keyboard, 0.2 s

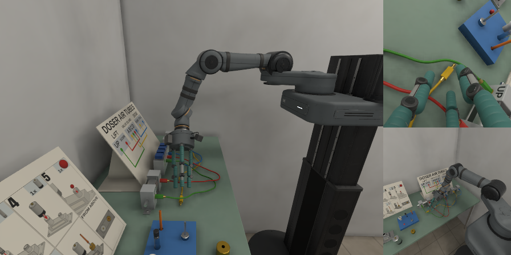R -31 428 578, 3 73 -68, 2 -68 -73, 42. Base. Camera 477, 0 34 94, 100 -1 0

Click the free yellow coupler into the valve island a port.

> a2 s3 e3
